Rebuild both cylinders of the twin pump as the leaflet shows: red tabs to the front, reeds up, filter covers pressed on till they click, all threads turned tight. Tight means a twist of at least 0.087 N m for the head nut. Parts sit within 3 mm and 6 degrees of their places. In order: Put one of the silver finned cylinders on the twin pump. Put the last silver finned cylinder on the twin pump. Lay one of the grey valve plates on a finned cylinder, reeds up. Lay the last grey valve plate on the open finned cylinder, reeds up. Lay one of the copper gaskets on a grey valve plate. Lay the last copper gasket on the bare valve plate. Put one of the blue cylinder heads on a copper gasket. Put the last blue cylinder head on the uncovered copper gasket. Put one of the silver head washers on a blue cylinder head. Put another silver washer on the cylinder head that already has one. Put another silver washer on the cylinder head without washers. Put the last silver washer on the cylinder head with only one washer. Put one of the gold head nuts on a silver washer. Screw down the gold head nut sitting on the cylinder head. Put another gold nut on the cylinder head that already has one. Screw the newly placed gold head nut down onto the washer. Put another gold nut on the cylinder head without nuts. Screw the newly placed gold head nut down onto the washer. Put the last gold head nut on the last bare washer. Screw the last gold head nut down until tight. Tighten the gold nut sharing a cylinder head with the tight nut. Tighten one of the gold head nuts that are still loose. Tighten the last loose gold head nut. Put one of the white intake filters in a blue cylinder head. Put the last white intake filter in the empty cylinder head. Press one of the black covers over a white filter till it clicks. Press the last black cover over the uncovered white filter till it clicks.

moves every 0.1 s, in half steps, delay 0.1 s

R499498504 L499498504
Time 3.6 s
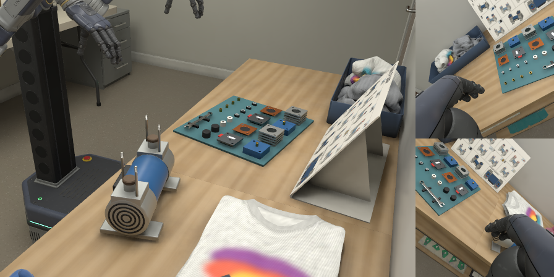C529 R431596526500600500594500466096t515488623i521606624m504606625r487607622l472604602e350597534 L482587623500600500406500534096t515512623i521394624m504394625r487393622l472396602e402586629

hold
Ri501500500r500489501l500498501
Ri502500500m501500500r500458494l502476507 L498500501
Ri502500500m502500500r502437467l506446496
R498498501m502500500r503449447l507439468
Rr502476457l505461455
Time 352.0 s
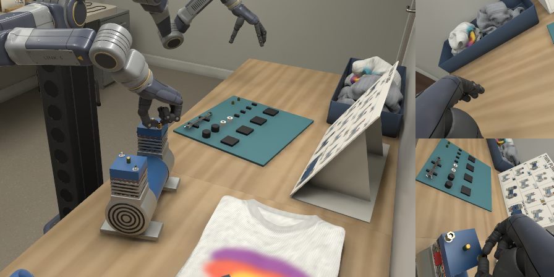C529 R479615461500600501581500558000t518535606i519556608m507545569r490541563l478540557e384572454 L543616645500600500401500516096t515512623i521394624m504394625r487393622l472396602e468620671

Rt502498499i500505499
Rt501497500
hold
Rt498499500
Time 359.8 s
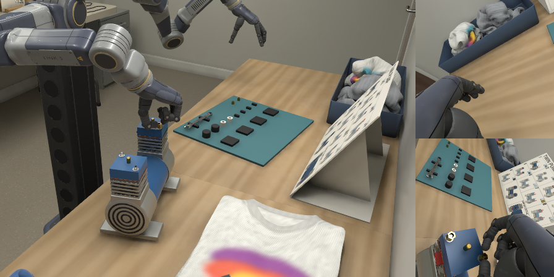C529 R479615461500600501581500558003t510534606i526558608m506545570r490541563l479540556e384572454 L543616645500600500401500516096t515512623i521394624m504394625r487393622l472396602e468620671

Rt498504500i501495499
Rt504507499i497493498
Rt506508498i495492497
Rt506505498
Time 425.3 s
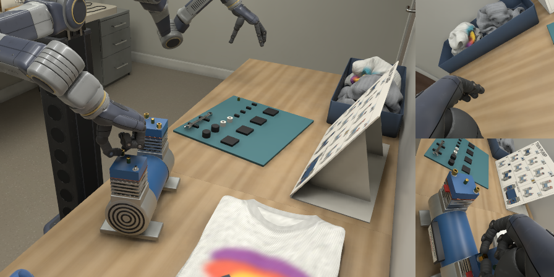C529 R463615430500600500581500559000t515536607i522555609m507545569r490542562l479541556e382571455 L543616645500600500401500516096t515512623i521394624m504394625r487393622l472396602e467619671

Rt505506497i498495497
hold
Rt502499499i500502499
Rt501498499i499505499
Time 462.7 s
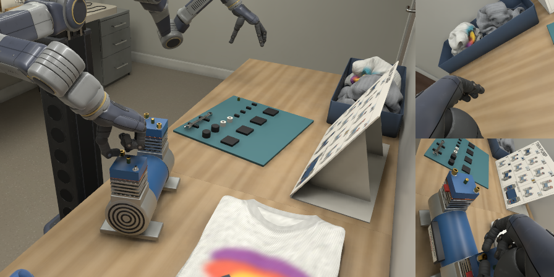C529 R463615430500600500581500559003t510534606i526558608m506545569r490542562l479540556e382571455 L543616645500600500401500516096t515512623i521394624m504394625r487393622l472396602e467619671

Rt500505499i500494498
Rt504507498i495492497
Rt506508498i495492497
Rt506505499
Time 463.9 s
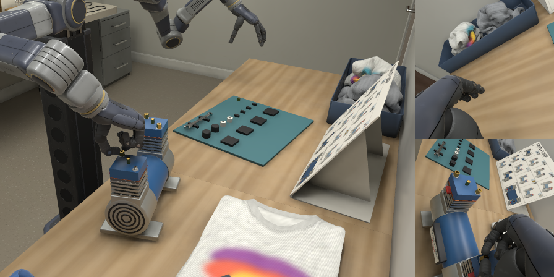C529 R462615431500600500581500559000t517535607i519555609m506545569r490542562l479540556e381572455 L543616645500600500401500516096t515512623i521394624m504394625r487393622l472396602e467619671

Rt501499499i500502499
Rt500498499i499505500
Rt500497499i500505500
Rt496498500i502503500
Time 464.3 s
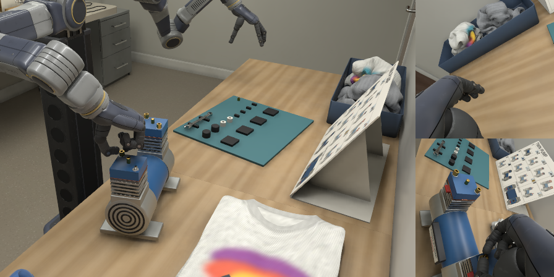C529 R463616430500600500581500559004t518533606i518559608m506545569r490542562l479540556e382572455 L543616645500600500401500516096t515512623i521394624m504394625r487393622l472396602e467619671

Rt493500501i507499500
Rt490502501i508497500
Ri506496500
Rt497504499i501495499
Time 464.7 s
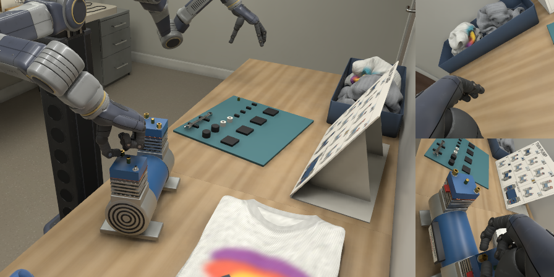C529 R463615430500600500581500559002t509534607i527557608m506545569r490542562l479540556e382571455 L543616645500600500401500516096t515512623i521394624m504394625r487393622l472396602e467619671

Rt503506498i498493498
Rt506508497i496492497
Rt506505499i496494498
hold
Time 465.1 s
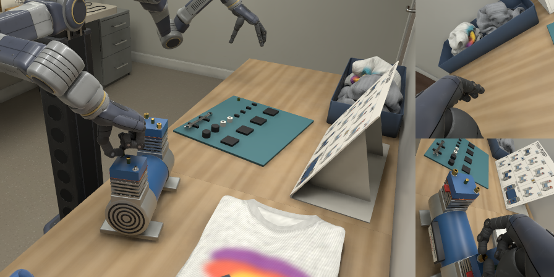C529 R463615430500600500581500559000t510538606i525553608m506545569r490542562l479540556e382571455 L543616645500600500401500516096t515512623i521394624m504394625r487393622l472396602e467619671

Rt506505498
Rt507505497i497495496
Rt508505497i497495496
Rt509505497i497495496
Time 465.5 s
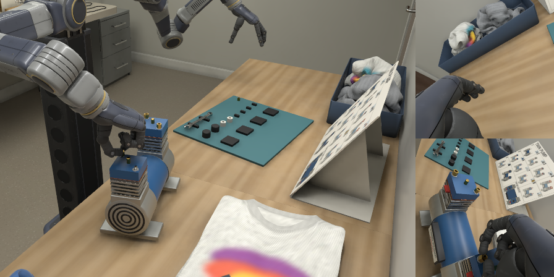C529 R463615430500600500581500559000t510537607i523554609m506545569r490542562l479540556e382571455 L543616645500600500401500516096t515512623i521394624m504394625r487393622l472396602e467619671

Ri497494496
Rt509506496i498494496
hold
Rt503506497i500494496
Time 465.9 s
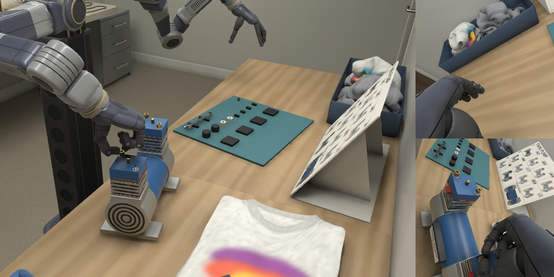C529 R462615431500600500581500559000t518535607i519556609m506545569r490542562l479540556e382572455 L543616645500600500401500516096t515512623i521394624m504394625r487393622l472396602e467619671

Rt501503498i500498498
Rt500499499i499504499
Rt500497499i499505499
Rt499497500i499504500
hold
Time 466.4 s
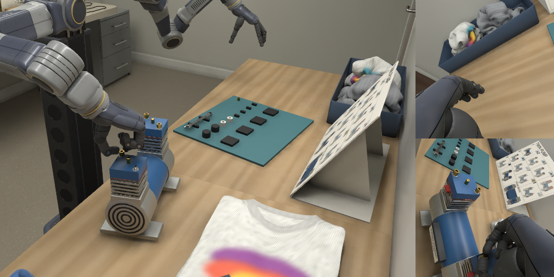C529 R463616430500600500581500559004t519534605i518559608m506545569r490542562l479540556e382572455 L543616645500600500401500516096t515512623i521394624m504394625r487393622l472396602e467619671

Rt499499500i501501500
Rt499500500i501500500
Ri500501500m500500501
Rt500499501i499502500m500499504r500499503l500500502
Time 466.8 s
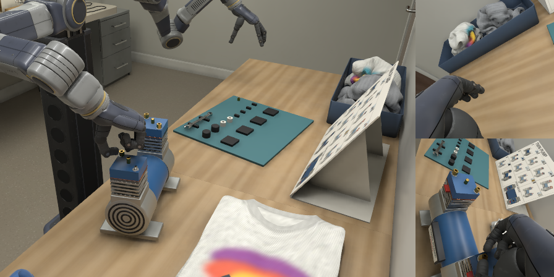C529 R463615430500600500581500559005t518532606i519560608m506545569r490542562l479540556e382571455 L543616645500600500401500516096t515512623i521394624m504394625r487393622l472396602e467619671

Rt500499501m500499505r500498504
R499496504t500497501i499504500
R504482516500498500500l500500501
R514468535l500499501e498482499
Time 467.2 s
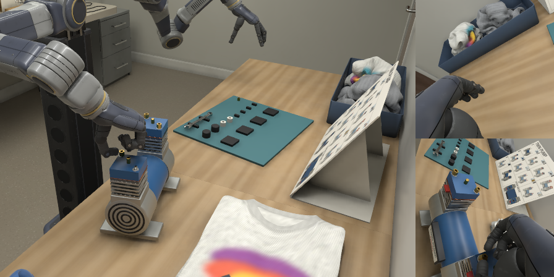C529 R463614431500600500581500559009t518530607i518564608m506543574r491540566l479540558e382571455 L543616644500600500401500516096t515512623i521394624m504394625r487393622l472396602e467619671

R526468565500496500500e494476500
R534478590500496500500l500499501e498484501
R542484600500494500500e507494498
R543486603501494498500e512492495
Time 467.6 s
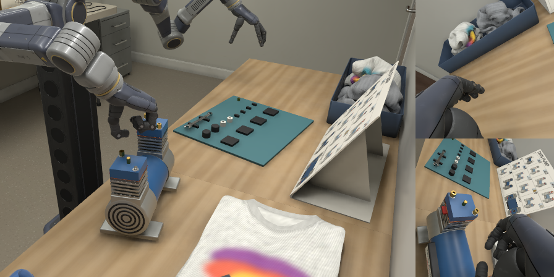C529 R470609446500600500579500561010t518529607i518565608m506543574r491540566l479539559e381567455 L543616645500600500401500515096t515512623i521394624m504394625r487393622l472396602e468619671

R541494602501494498500e516492494
R539496602500494500500e525494490
R542500600500494500500e534490488
R542506600501496498500e540492488
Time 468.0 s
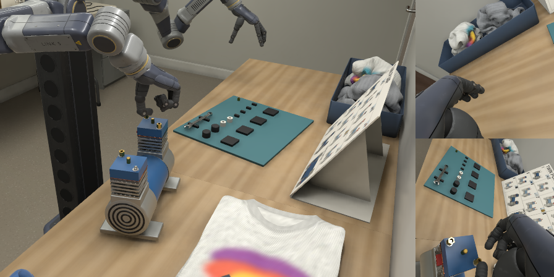C529 R479608468499600500576501565010t518529607i518565608m506543574r491540566l479539559e387565453 L543616645500600500401500516096t515512623i521394624m504394625r487393622l472396602e468620671

R542514600501496498500e547494488
R540518600501494498500e561496487
R540522600500494500500e568496487
R540526598501494498500e575492491 Le500500500
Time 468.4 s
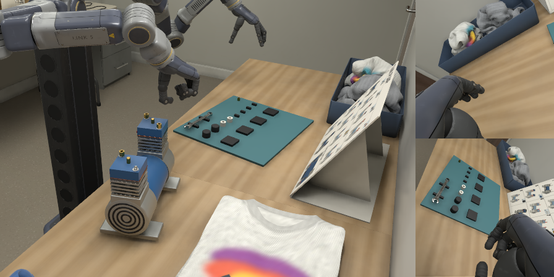C529 R489611490500600499573501568010t518529607i518565608m506543574r491540566l479539559e400563450 L543616645500600500401500516096t515512623i521394624m504394625r487393622l472396602e467619671

R538528597501494498500e583494497
R540526598501494498500e589492501
R540526598501494498500e595494507
R538528597501494498500e598496514
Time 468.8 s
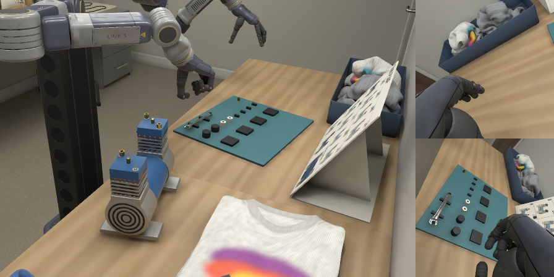C529 R498617511500600499570501571010t518529607i518565608m506543574r491540566l479539559e419561450 L543616645500600500401500516096t515512623i521394624m504394625r487393622l472396602e468619671

R538530597500496500500e603496523
R540528598500496500500e605500532
R541526596501494498500e603502542
R541528596501494498500e599506549
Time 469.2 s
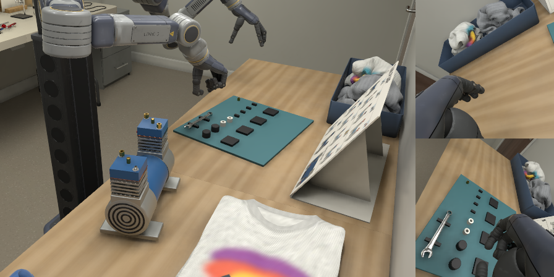C529 R507624533499600499567501574010t518529607i518565608m506543574r491540566l479539559e442561457 L543616645500600500401500516096t515512623i521394624m504394625r487393622l472396602e468620671

R539528595501494498500e596514559
R538528597501494498500e590518565
R541528596501496498500e584520572
R541528596501496498500e574522573
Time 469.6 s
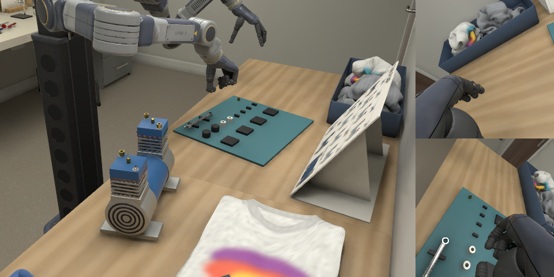C529 R516630554499600499563501577010t518529607i518565608m506543574r491540566l479539559e462564471 L543616645500600500401500516096t515512623i521394624m504394625r487393622l472396602e467619671

R539528595501494498500e568522578
R539528595501494498500e560524584
R541526596501496498500e553524589
R539528593501496498500e546530593
